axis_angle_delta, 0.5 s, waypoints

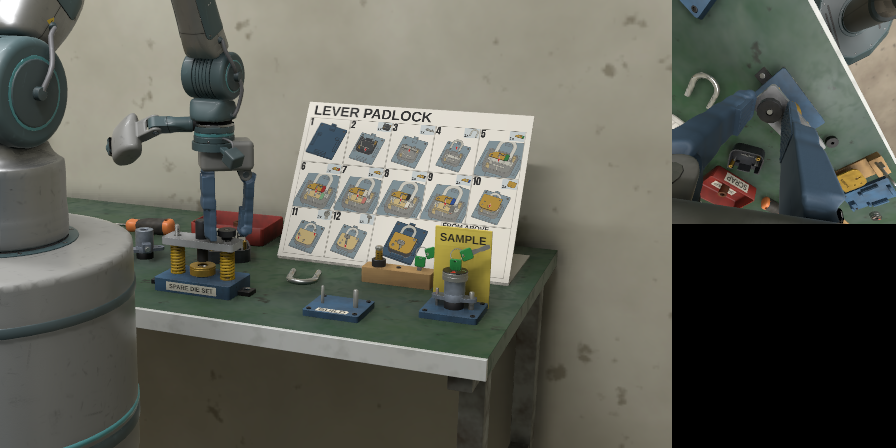R 496 56 101, 0 0 -100, -72 70 0, 35. Base. Camera -743 -943 518, 82 51 -25, 53 -85 1

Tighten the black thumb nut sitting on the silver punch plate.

position: -0.3 -2.0 0.0; rotation: 0.01 0.00 1.00 69.7
